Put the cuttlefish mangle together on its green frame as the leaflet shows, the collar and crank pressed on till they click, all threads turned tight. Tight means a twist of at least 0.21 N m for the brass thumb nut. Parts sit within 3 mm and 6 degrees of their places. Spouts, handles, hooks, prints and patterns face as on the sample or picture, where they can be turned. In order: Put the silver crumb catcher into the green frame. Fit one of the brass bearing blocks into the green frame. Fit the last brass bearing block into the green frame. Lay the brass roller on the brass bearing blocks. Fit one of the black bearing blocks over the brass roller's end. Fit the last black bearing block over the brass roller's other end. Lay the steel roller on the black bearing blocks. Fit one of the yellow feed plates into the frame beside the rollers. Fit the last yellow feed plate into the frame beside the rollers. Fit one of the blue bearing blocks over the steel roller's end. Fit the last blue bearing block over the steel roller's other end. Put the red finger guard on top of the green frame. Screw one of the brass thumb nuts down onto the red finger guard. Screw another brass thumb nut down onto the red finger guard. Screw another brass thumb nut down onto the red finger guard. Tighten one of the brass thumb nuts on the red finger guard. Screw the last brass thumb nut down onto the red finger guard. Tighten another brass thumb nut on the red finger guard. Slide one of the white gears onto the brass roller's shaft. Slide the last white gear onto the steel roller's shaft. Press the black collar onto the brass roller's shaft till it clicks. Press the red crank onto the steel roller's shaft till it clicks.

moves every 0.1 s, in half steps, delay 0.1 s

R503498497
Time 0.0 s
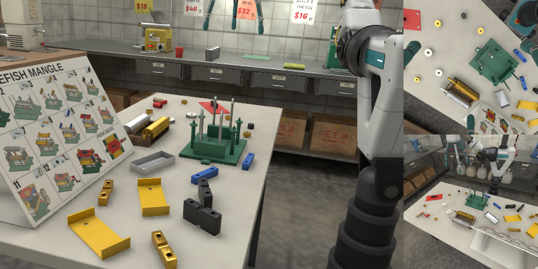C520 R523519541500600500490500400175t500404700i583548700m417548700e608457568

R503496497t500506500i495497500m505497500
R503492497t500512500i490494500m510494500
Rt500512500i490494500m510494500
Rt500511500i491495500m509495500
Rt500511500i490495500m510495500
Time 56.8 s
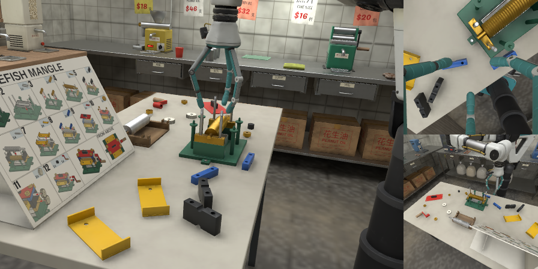C520 R510564462500600500599500517071t500458700i537521700m463521700e537477541

R486548351499452501500e384496379
R486548351499452501500
R487548352499452501500
R486548353499452501500
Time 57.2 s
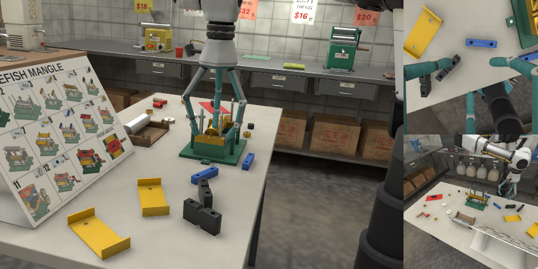C520 R507573435500600500589500545071t500458700i537521700m463521700e516478516

R486548356499454501500e434526362
R485548363499456501500e447526372
R490550387499464501500
R494554418499474501500
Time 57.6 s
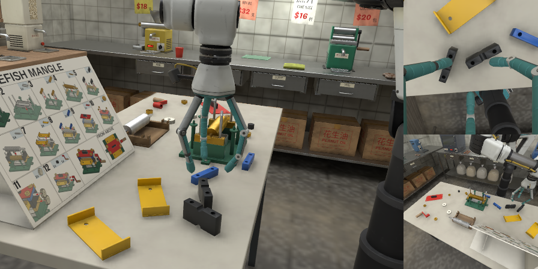C520 R504582410500600501573499569071t500458700i537521700m463521700e505482491

R497546453499486501500
R499534480
R501520496
hold
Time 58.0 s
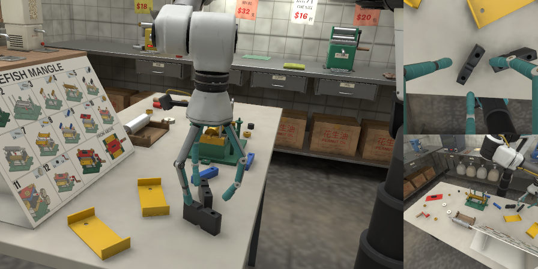C520 R503590402500600501566499575071t500458700i537521700m463521700e504487484

hold
hold
R503506500t500503500i497499500m503499500
R503516500t500505500i495497500m505498500
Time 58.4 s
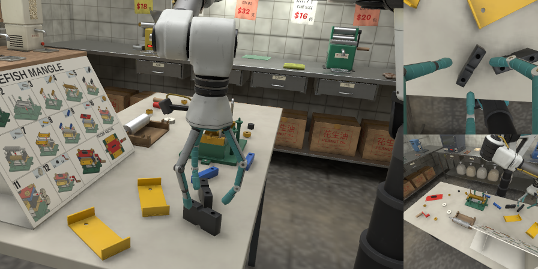C520 R503591402500600500566500575071t500458700i537521700m464521700e504487485

R504530501500502500500t500505500m505498500
R504536498t500505500i495497500m505497500
R504536498t500504499i495497499m505497499
R501528499t500517496i478488494m521487494
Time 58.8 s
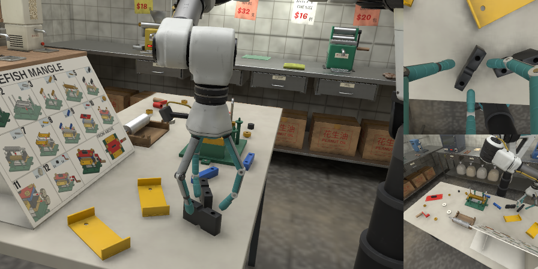C520 R503597402500600500567500574057t500465700i531518700m470518700e504491484

R503516500t500504499i494497499m505497499
Rt500497501i505503501m495503501
Ri511506503
Rm495503501
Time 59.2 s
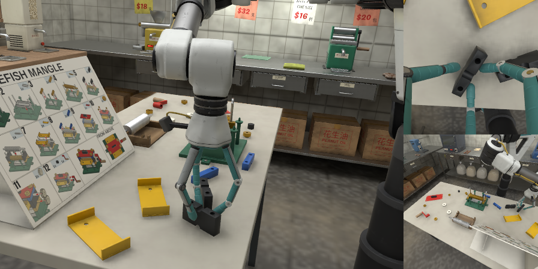C520 R503600402500600500567500574047t500469699i525515699m475515699e504492484

hold
Rt500512500i496497500m505497500
Rt500513501
Rt500513501i496498500
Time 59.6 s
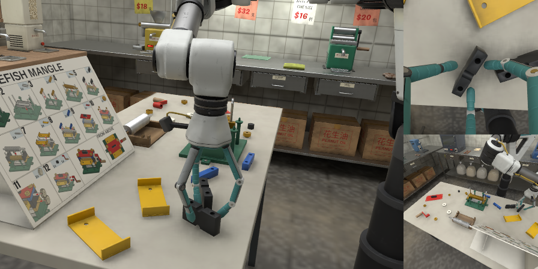C520 R504600402500600500567500574043t500475699i526515699m475515699e504492484

Rt500514499
Rt500516498
Rt500517497
Rt500518496i500497500m500497501
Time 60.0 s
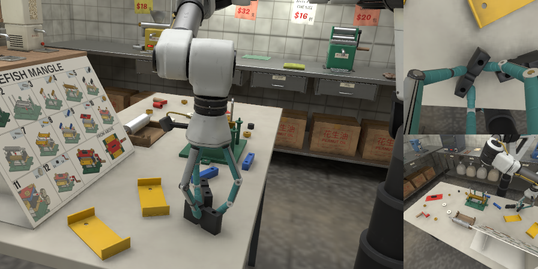C520 R503600402500600500567500574032t500489700i523516700m477516699e504492484

Rt500520494i500492500m500493501
Rt500523491i500487499m500488500
Rt500524489i499482497m501483498
Ri498478496m501479496
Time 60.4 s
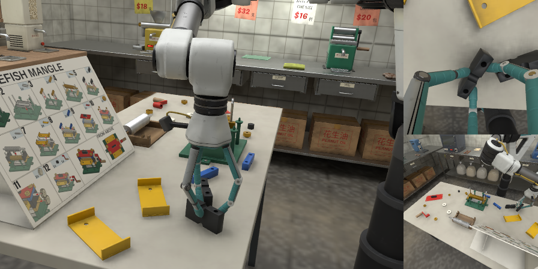C520 R503600402500600500567500574032t500493700i524519700m476519701e504492484

Rt500524489i496477495m503478495
hold
hold
R503488497
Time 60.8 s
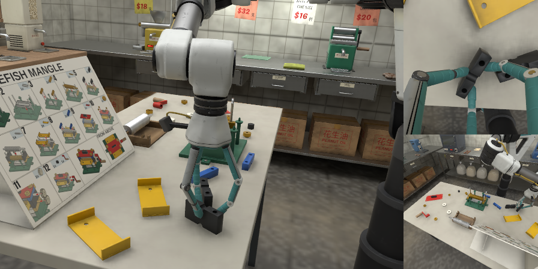C520 R503600402500600500567500574031t500491700i523515699m477516699e504492484

R503476500
R503454508500498500500
R505436524500496500500
R506428555500490500500
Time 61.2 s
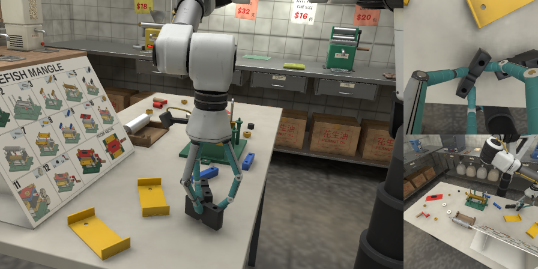C520 R504595403500600500567500575031t500491700i523515699m477515699e504489487

R508428589500486500500e526452598
R509436617500482500500e543458624
R511440630500480500500e558462638
R512442634500478500500
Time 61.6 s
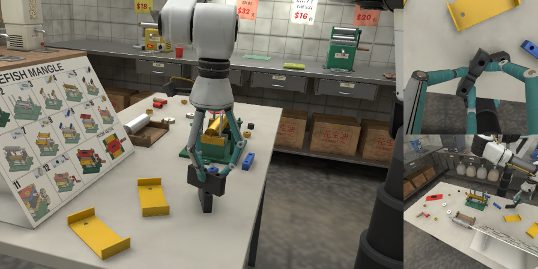C520 R504583419500600499560501580031t500491700i523515699m477515699e511481507

R512444634501478499500
R512444634503478500500
R511442633503478500500
R511442633501478499500
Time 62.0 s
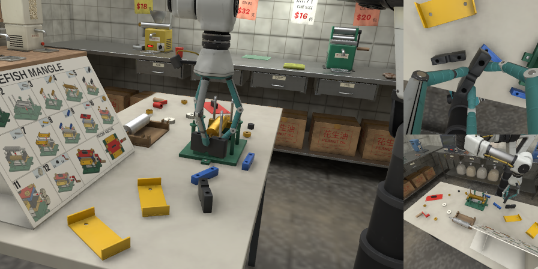C520 R506573444499600499548501588031t500491700i523515699m477515699e527478531

R511442633501478499500
R512446631501478499500
R512448623503480500500
R511454606503482500500
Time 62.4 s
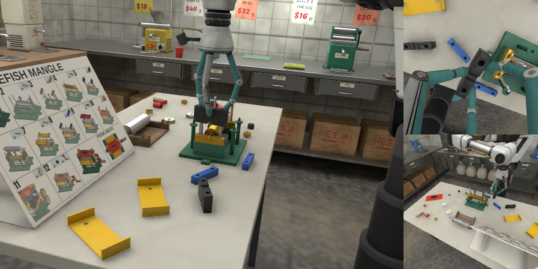C520 R507563469500600499536501593031t500491700i523515699m477515699e549480549

R509464585503486500500
R505484554501490499500
R503502530
hold
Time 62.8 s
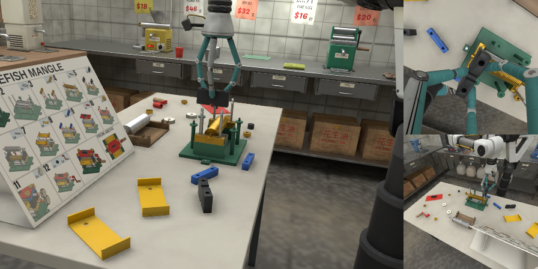C520 R508558483500600499528501596031t500491700i523515699m477515699e560482555

R501504501501500501500
hold
hold
hold
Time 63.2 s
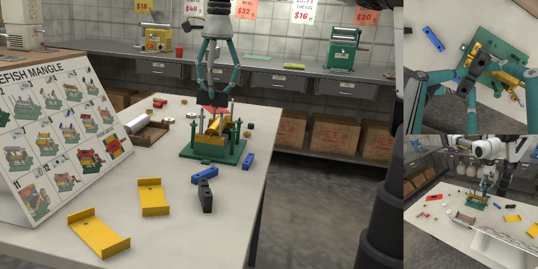C520 R508560484500600500527500596031t500491700i523515699m477515699e560482555

R503502497
R504508498499500499500
R504514498
R503516500
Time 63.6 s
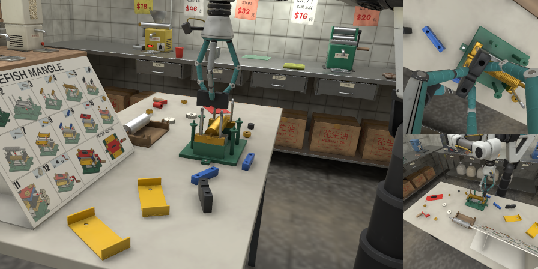C520 R508561484501600499527500596031t500491700i523515699m477515699e560483556

R501516499
R501514499
hold
hold
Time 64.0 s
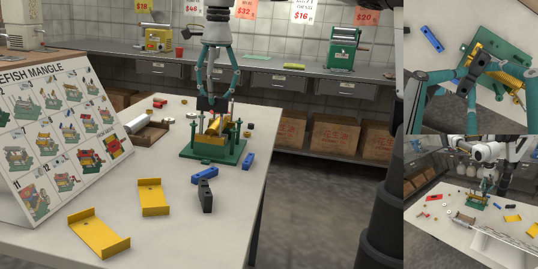C520 R508564484501600499527501596031t500491700i523515699m477515699e560483555

hold
R498504496501500496500
R495510493505500491500
R495516493505500491500
R498516496
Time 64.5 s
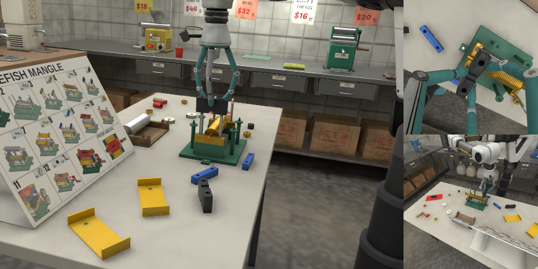C520 R508566484504600501527498596031t500491700i523515699m477515699e556482554

R500510497
hold
R500500497
hold
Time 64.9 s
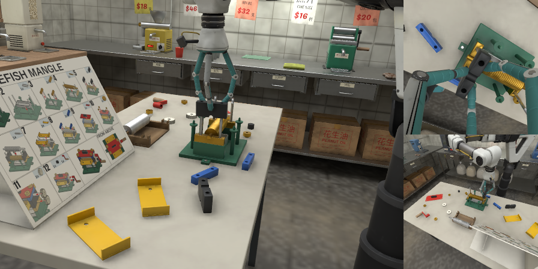C520 R508568484506600502527497596031t500491700i523515699m477516699e555483553

hold
R503504500495500506500
R507510501490500510500
R507522501490500510500
R506532500493500507500
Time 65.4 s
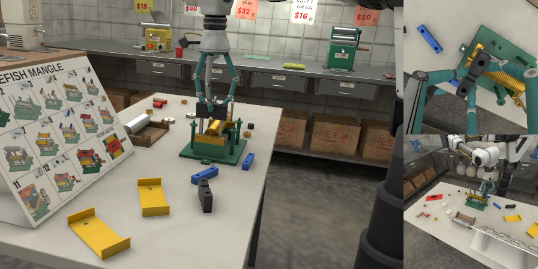C520 R508570484501600498527502596031t500491700i523515699m477515699e560484555

R503538497
R501538496
R503536494
R501536496
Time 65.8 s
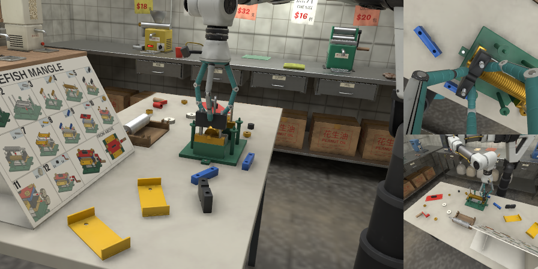C520 R508577484500600497527503596031t500491700i523515699m477516699e560485555

R501530496
R501522496
hold
hold
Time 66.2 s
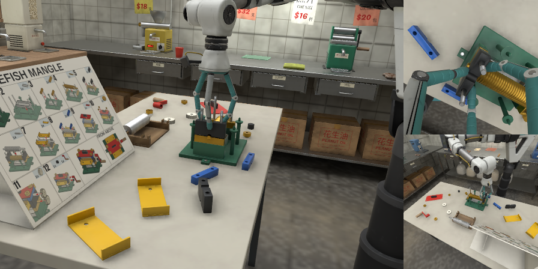C520 R508582484500600497527503596031t500491700i523515699m477516699e559486555

hold
Rt500506498i500498501m500498501
Rt500502499i500499500m500499500
Rt500499500i501500500m500499500
R503496497t500499500m499499500
R503488497t500498500i502499500m498499500
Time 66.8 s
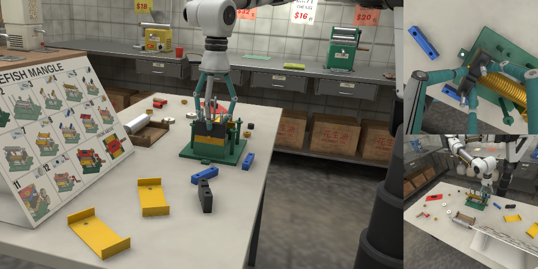C520 R508582484500600497527503596034t500489700i523518699m476518700e559486555

R503476497t500498500i503500500m497500500
R503454497t500493500i506501500m493501500
R503436491500504500500t500484500i512503500m488503500
R501432463500518500500t500477499i517506500m483506499
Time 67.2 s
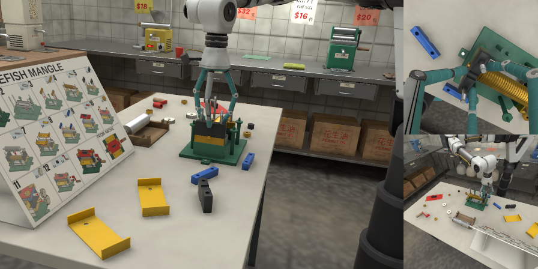C520 R508577484500600496527504596044t500484701i528519699m471519700e560485556

R499442431501536499500i510504500m490504500
R497476397501554499500i502501500m498501500
R495510376501566499500i495497500m503498500
R498536364503572497500i495497500m504498500
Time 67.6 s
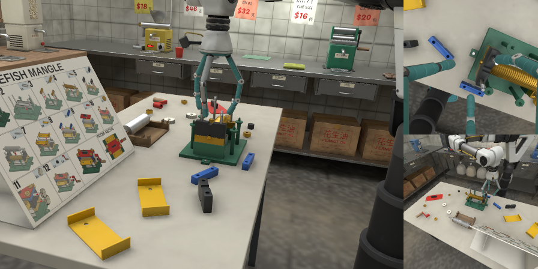C520 R507569471500600497549503587074t500463700i541523700m460523699e546483548

R498544361501574499500i497498500m504498500
R496544360503574500500i497498500m504498500
R496544363503574500500i497498500m504498500
R496542369501572499500i496498500m504498500
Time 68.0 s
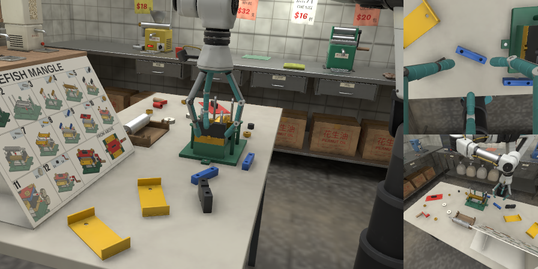C520 R506577447500600499583501556067t500463700i536521700m465520699e524485528

R500542380500568500500i496498500
R501544405500554500500e438468399
R502548433499538501500
R499540466500520503500
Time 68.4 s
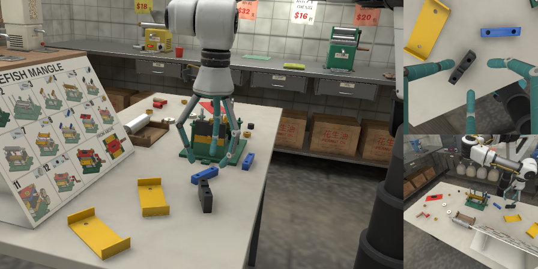C520 R506586426501600500598499521062t500463700i532519700m468519699e511483508

R502532486
R501518499500502500500
hold
hold
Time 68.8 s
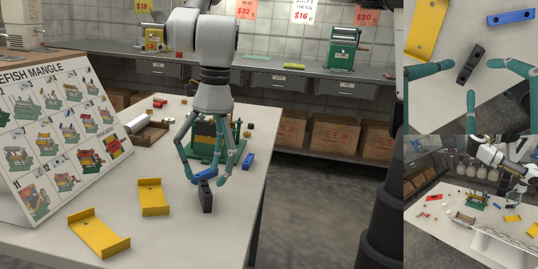C520 R505591424500600500599500515062t500463700i532519700m468519699e510485505

hold
R504506498t500503500i497498500m502498500
R504516498t500504499i495497499m505497499
R503530500t500517496i479488494m521488494
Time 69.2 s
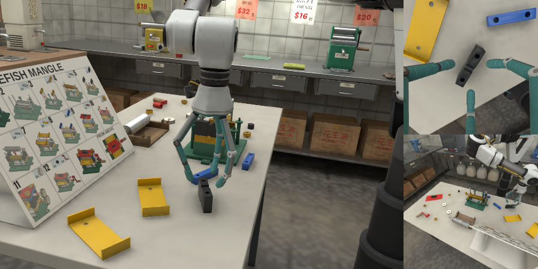C520 R506592424500600500599500515056t500466699i529517699m470517699e510486505

R501536499499502501500t500502500i499499500m502499500
R501536499
R501528499
R503516500500500500500
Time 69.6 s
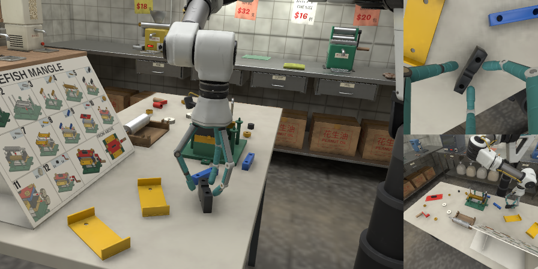C520 R505599424500600500599500515051t500468699i527516699m473516699e510489504

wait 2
R503498497
hold
Rt500512500i495497500m505497500
Rt500513501
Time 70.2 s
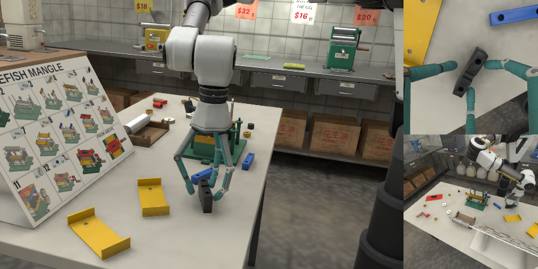C520 R505600424500600500599500515051t500468699i528516699m472516699e510490504

Rt500513500
Rt500515499
Rt500516498
Rt500515498
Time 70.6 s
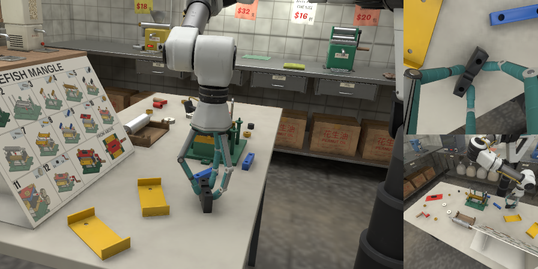C520 R505600424500600500599500515032t500487700i523514699m477514699e510490504

Rt500517496i500497500m500497500
Rt500519494i500493499m500493500
Rt500522492i499489499m500489500
Rt500524489i499484498m500484499
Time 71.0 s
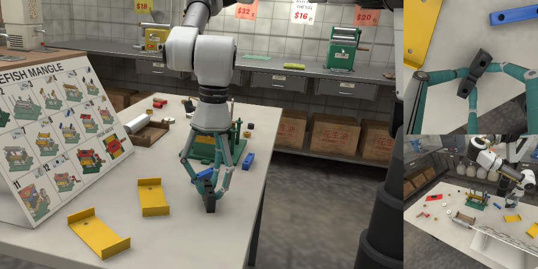C520 R505600424500600500599500515032t500493700i524518700m477518700e510490504

Ri499480498m501479498
Rt500524489i497478497m503478497
hold
hold
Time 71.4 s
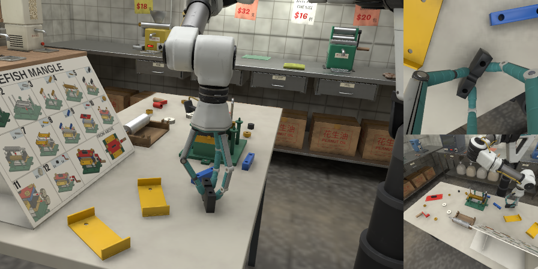C520 R506600424500600500599500515031t500491700i523516700m477516700e510490504

hold
hold
R503500500
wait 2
R503490500
R503476503500502500500
R505456518500514500500
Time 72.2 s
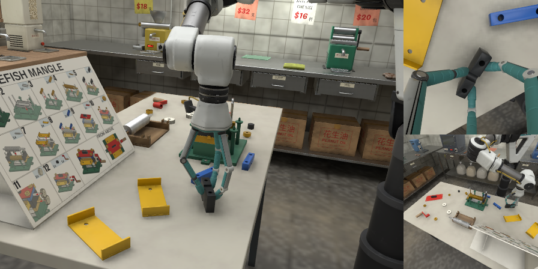C520 R506599424500600500599500515031t500491700i523516700m477516700e510489505

R509438541500528500500e525464550
R513424572501546501500
R516414597500560500500
R520410614500572500500
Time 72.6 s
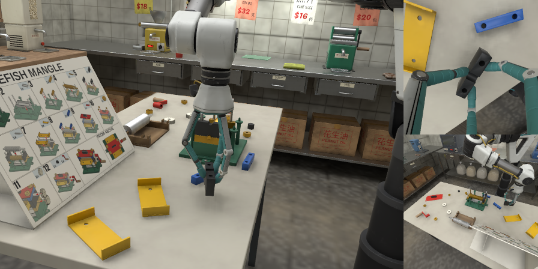C520 R507588433500600500600500495031t500491700i523516700m477516700e517482518

R522408621501576499500
R522408621501578499500
R520408622501578499500
R522416627501580499500
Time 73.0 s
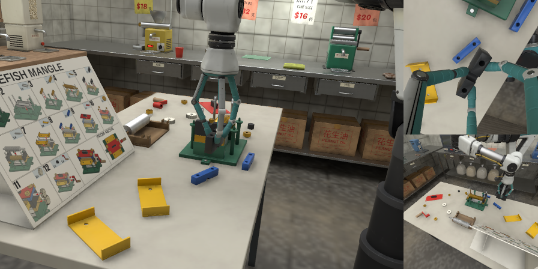C520 R510572455500600499587500450031t500491700i523516700m477516700e536479541

R522426632501580499500
R524442636501582499500
R524456642501582499500
R525472646501580499500
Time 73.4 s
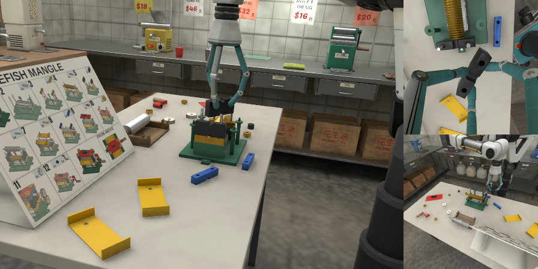C520 R513560479500600499551499414031t500491700i523516700m477516700e563483557

R526484649503578500500e653558541
R524492648503576500500e643560528
R522496641501574499500
R520500622501564499500
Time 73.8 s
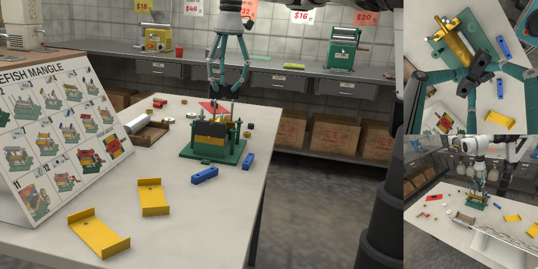C520 R517557506499600499505499400031t500491700i523516700m477516700e588493563

R517502600501552499500
R511508565503534500500
R507512534503520500500
R503510511
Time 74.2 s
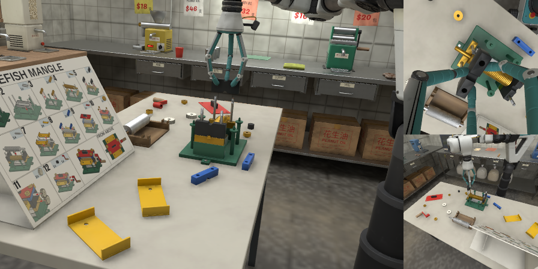C520 R519559523500600499475499403031t500491700i523516700m477516700e599496563

hold
hold
R503498497
hold
hold
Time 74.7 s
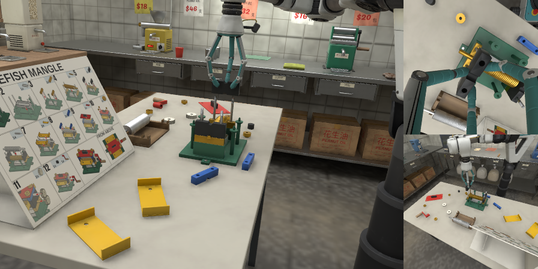C520 R520560524500600500473500404031t500491700i523516700m477516700e599496563

hold
R500496497
hold
hold
R501496496
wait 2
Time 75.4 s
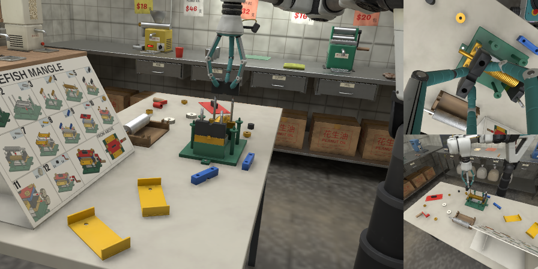C520 R519560524500600500473500404031t500491700i523516700m477516700e599496563

hold
R501502499499500501500
R501506499497500503500
R503512500497500503500
R503516500497500503500e515514498
